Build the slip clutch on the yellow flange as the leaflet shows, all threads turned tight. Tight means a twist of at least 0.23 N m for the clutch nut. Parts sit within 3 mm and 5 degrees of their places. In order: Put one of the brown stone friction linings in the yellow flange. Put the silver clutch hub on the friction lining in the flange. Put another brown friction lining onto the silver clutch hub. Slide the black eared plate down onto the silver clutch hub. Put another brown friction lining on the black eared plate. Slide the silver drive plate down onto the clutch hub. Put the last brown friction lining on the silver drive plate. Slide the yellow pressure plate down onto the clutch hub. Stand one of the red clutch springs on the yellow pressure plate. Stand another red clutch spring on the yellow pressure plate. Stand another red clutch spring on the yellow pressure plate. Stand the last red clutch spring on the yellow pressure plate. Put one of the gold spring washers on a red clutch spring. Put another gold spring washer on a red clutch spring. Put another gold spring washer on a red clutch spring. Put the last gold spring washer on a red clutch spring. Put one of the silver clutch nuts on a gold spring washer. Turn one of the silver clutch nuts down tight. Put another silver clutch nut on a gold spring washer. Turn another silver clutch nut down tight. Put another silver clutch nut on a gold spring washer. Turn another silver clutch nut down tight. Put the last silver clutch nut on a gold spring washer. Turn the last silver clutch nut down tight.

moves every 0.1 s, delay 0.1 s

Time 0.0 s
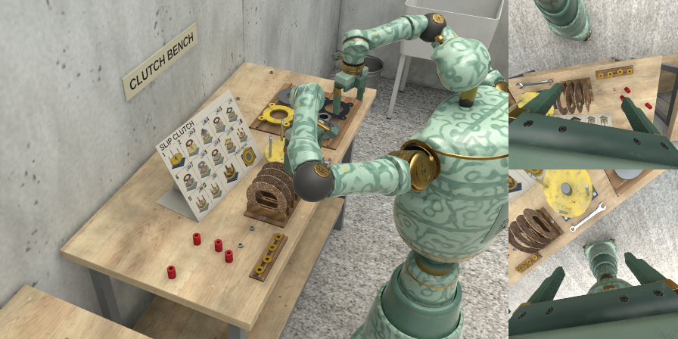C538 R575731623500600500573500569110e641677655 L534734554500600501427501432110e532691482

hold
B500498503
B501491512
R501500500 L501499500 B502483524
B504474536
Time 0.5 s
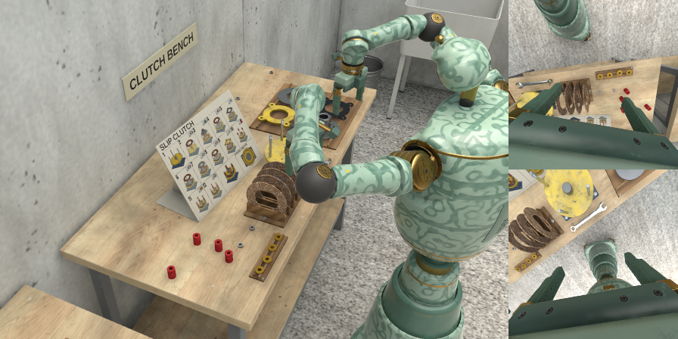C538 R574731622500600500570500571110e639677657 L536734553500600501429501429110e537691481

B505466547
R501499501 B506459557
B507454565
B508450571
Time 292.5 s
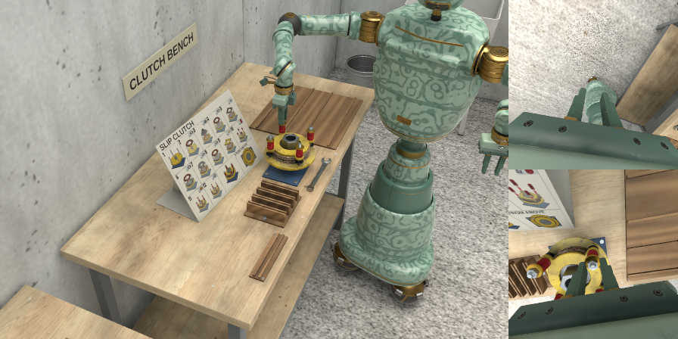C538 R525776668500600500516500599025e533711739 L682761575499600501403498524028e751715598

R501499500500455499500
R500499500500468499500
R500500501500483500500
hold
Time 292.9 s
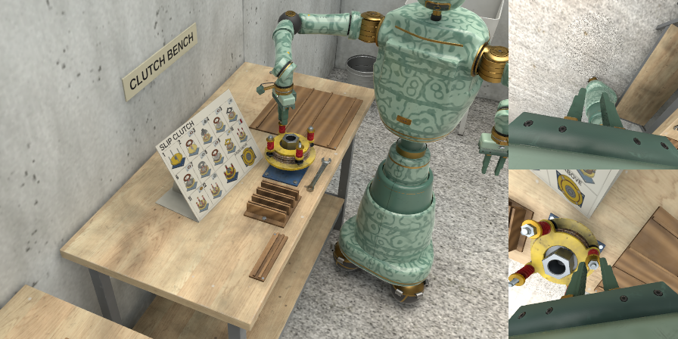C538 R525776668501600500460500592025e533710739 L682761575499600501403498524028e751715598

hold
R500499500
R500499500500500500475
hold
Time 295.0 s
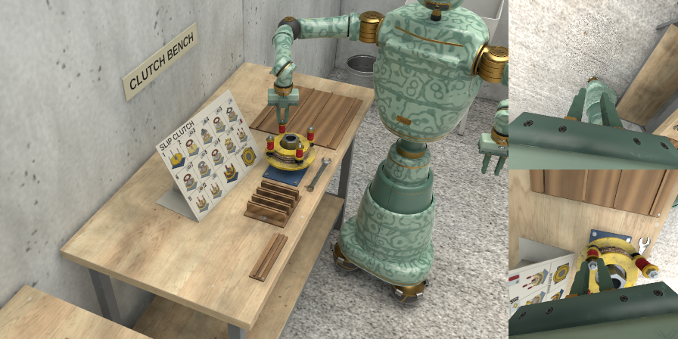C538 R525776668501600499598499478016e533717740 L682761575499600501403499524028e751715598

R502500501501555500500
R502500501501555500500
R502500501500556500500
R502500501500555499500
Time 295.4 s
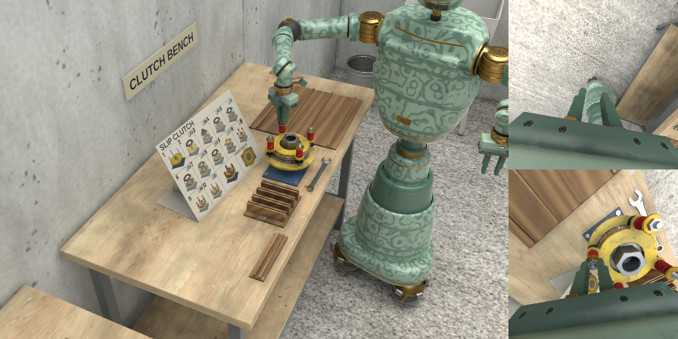C538 R525776668500600500552500415016e533719740 L682761575499600501403499524028e751715598

R502500501500555499500
R502500501500555499500
R502500500500554499500
R502500500500555499500
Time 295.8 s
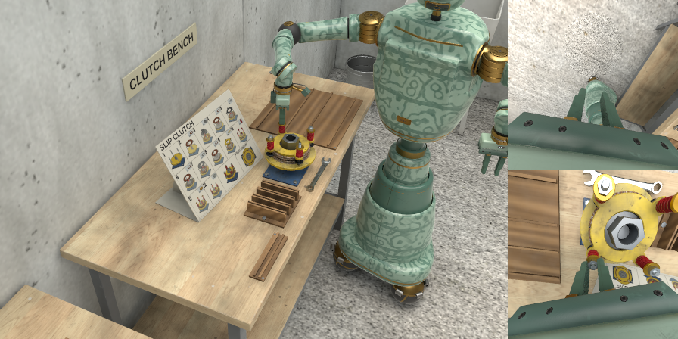C538 R525776668500600499474499403016e533723740 L682761575499600501403499524028e751715598

R502500500500555499500
R502500500500555499500
R502500500500554499500
R502500500500553499500
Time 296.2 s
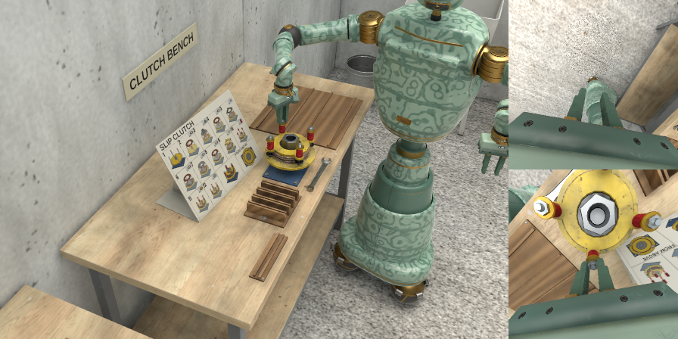C538 R525776668500600499412500452016e534726740 L682761575499600501403499524028e751715598

R501500499500543499500
R501500499500532499510
R501500499500518499509
R500500500500504500500
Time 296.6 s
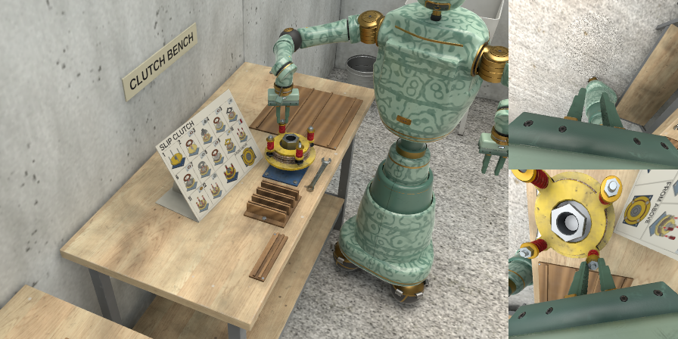C538 R525776668501600500400501506026e534729740 L682761575499600501403498524028e751715598

R500500501500489500500
R500499501500477500500
R500499500500463500500
R500500500500451500500
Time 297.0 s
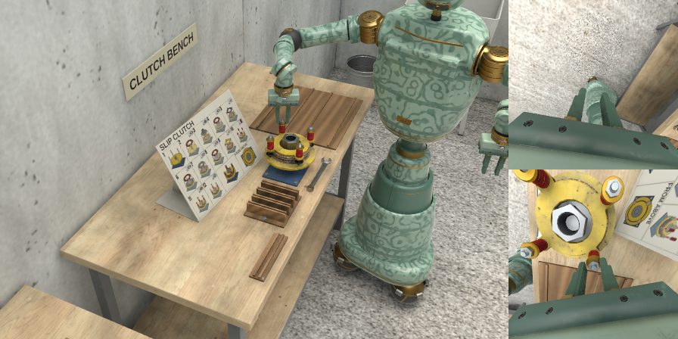C538 R525776668501600500401500485025e534727740 L682761575499600501403499524028e751715598

R500500501500446500500
R501499501500445500500
R501499500499445500500
R500500500499445500500
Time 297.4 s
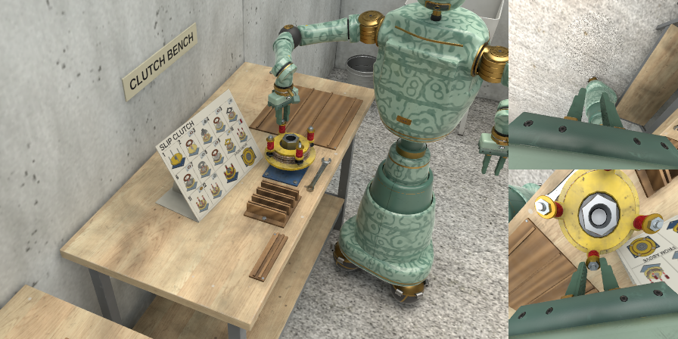C538 R525776668500600500440500420025e533723740 L682761575499600501403499524028e751715598

R500500501500445500500
R500499500500445500500
R500499500500445500500
R500500500500445500500
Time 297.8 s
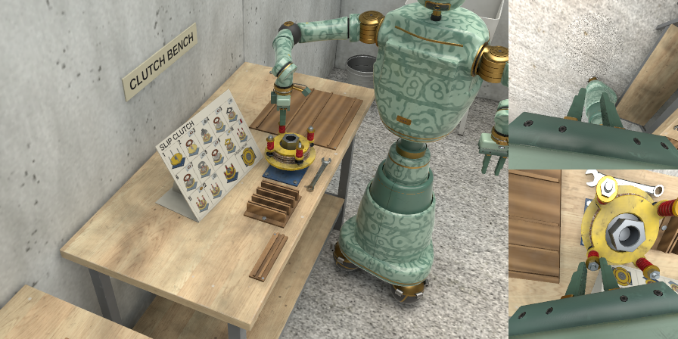C538 R525777668501600500516500401025e533720740 L682761575499600501403499524028e751715598

R500499501500445500500
R500499500499446500500
R501500501499445500500
R500500501500445500500
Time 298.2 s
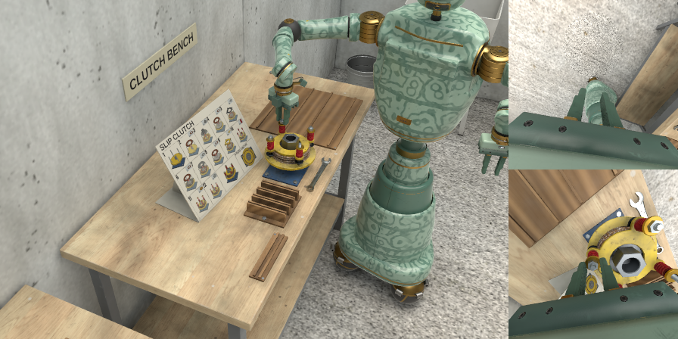C538 R525777668501600500582499443025e533718740 L682761575499600501403499524028e751715598

R500499500500445500500
R500499499500446500500
R500499500500445500500
R501500501500445500500
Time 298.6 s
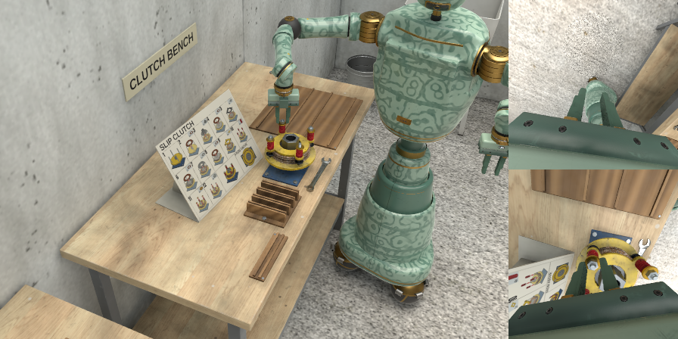C538 R525777668500600500598500521025e533715740 L682761575499600501403499524028e751715598

R500500501500445500500
R500500501500445499500
R500499500500445500500
R501499500500445500500
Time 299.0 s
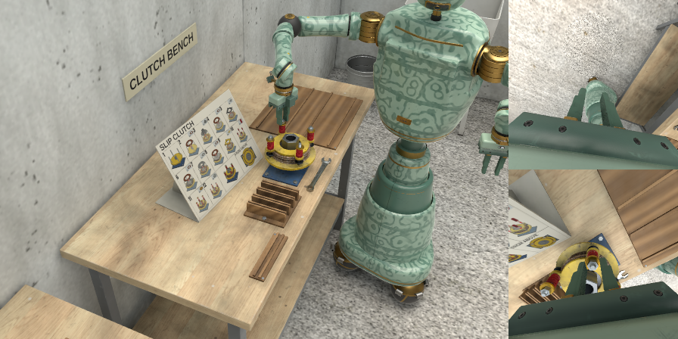C538 R525777668501600500553500585025e533713740 L682761575499600501403498524028e751715598

R501499500500446500500
R500500500500447500500
R500500500500457499500
R500499500500468499500
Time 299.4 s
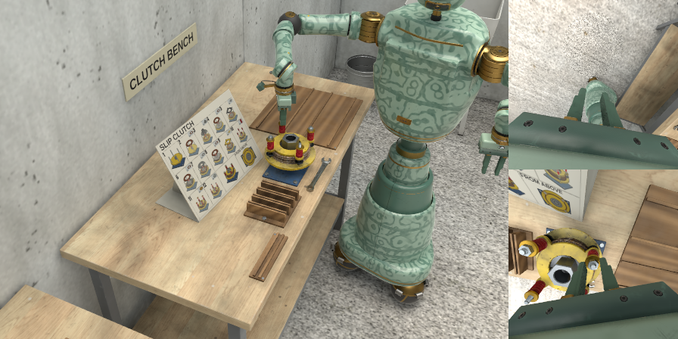C538 R525777668500600500478500598025e533711739 L682761575499600501403498524028e751715598

R500499500500483500500
hold
R501500501500499500500
hold
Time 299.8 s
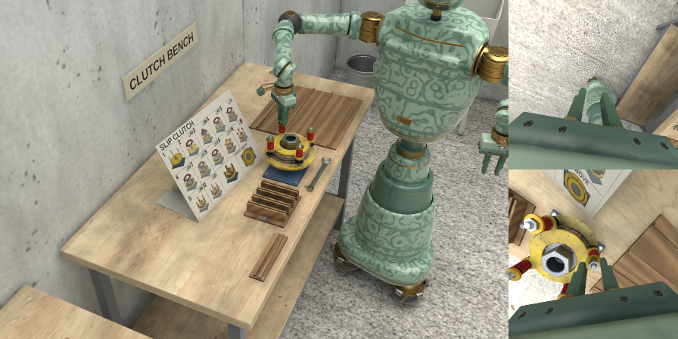C538 R525776668500600500458500591025e533710739 L682761575499600501403498524028e751715598

hold
R500499500500500500475
hold
hold
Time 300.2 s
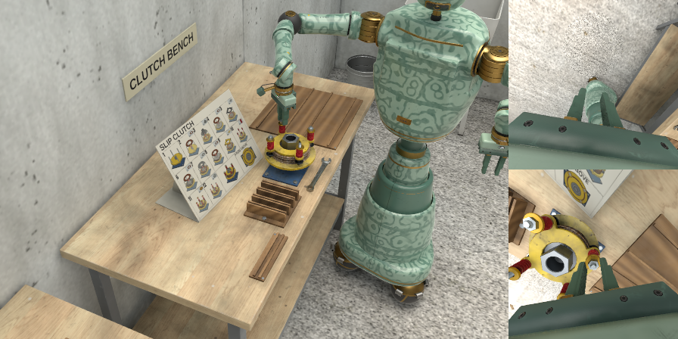C538 R525777668501600500457500590017e533710739 L682761575499600501403499524028e751715598

hold
R500500500500503500500
R501500500500513500500
R501500500500526500500
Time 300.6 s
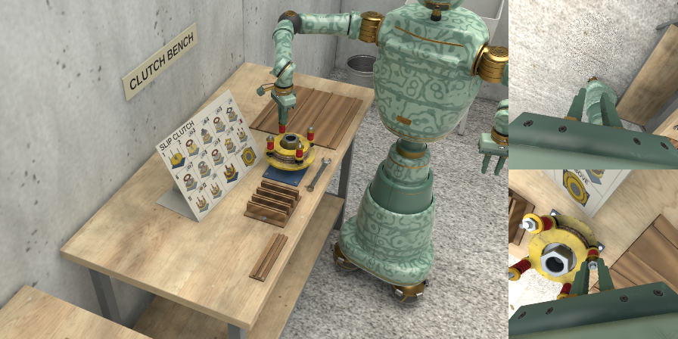C538 R525777668501600500461500592016e533710739 L682761575499600501403498524028e751715598

R501500500500539500500
R501500500500547500500
R501500500500551500500
R501500500500552500500
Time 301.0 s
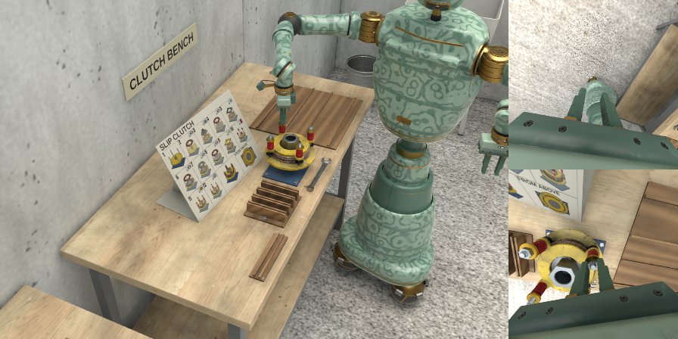C538 R525777668501600500518500598016e532712739 L682761575499600501403499524028e751715598

R501500500500553500500
R501500500500552500500
R501500500500552500500e500502500
R501500500500552500500
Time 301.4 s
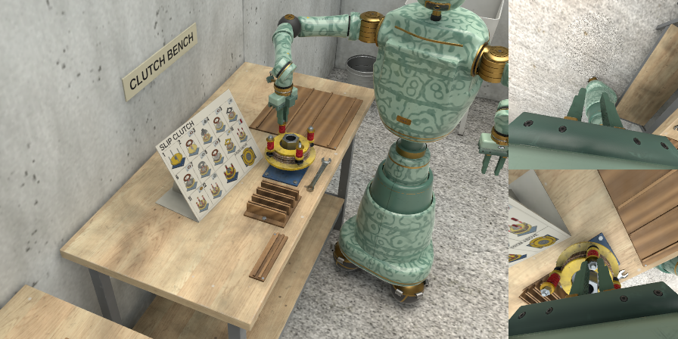C538 R525777668501600500581499558016e533714740 L682761575499600501403499524028e751715598

R501500500500553500500
R501500501500552500500
R501500501500552500500
R501500501500553500500
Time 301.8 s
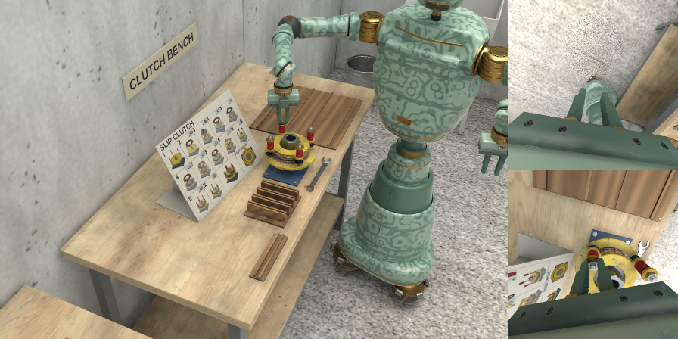C538 R525777668501600499599499485016e533716740 L682761575499600501403499524028e751715598

R502500501501553500500
R502500501501552500500
R502500500500552500500
R502500500500552500500
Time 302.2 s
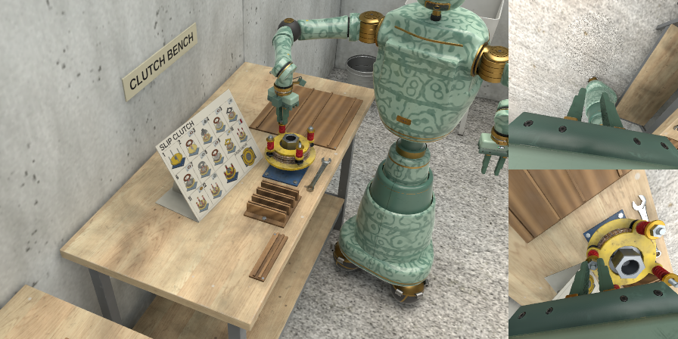C538 R525777668500600499560499420016e533719740 L682761575499600501403499524028e751715598

R502500500500552499500
R502500500500551499500
R502500500500547499500
R502500500500543499500
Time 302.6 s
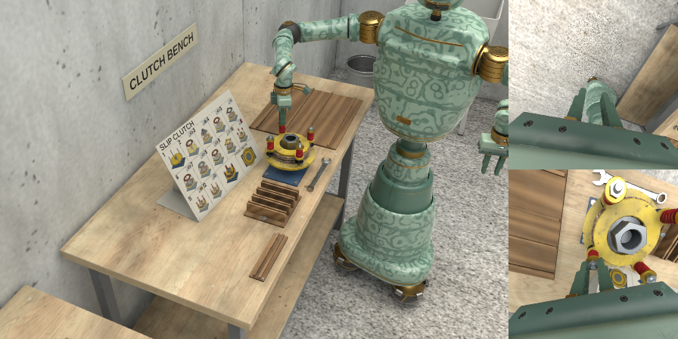C538 R525777668500600499489499401016e533722740 L682761575499600501403499524028e751715598

R502500500500535499500
R502500500500528499500
R502500500500522499500
R502500500500516500500
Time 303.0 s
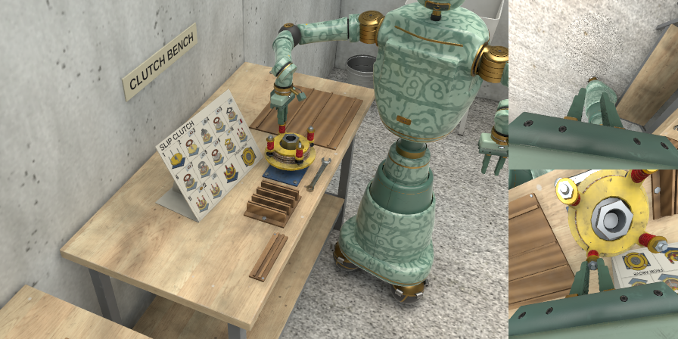C538 R525777668500600499445500417016e533724740 L682761575499600501403499524028e751715598

hold
R502500499500503499500
hold
hold
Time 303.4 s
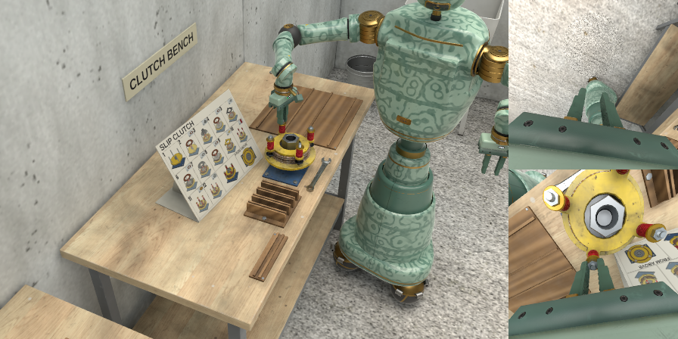C538 R525777668500600499436500423016e533724740 L682761575499600501403499524028e751715598

hold
R502500500500506500500
R502500500500512500500
R502500500500514499500
R502500499500513499500
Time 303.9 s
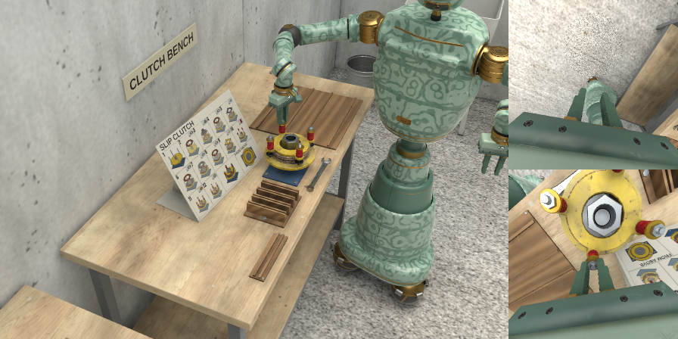C538 R525777668500600499429499430016e533725740 L682761575499600501403499524028e751715598

hold
hold
R502500499500502499500
hold
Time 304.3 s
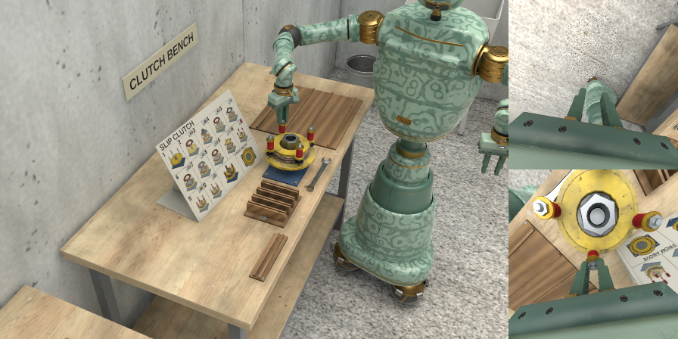C538 R525777668500600499424500435016e533725740 L682761575499600501403499524028e751715598

hold
R501499500500500500500
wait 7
R501499500500500500511
hold
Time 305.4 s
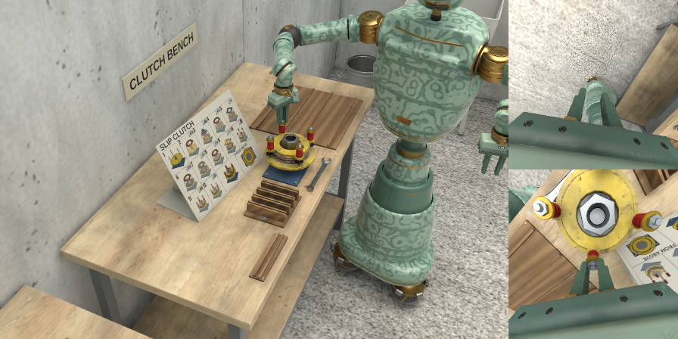C538 R525777668500600500424500436022e533725740 L682761575499600501403499524028e751715598

hold
R500500501
hold
hold
